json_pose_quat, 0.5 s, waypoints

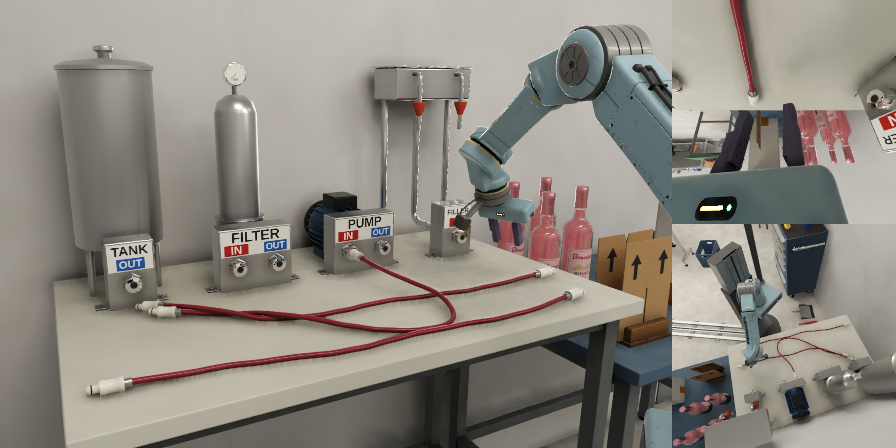R 454 -487 91, -13 -35 -93, 95 -31 -1, 36. Base. Camera 251 692 392, 43 -87 -23, -90 -44 0
{"arm": {"position": [0.454, -0.487, 0.091], "rotation": [0.105, 0.793, 0.580, -0.157], "gripper": 0.036}, "base": [0.000, 0.000, 0.000]}

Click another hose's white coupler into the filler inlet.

{"arm": {"position": [0.390, -0.531, 0.062], "rotation": [0.093, 0.869, 0.446, -0.192]}}
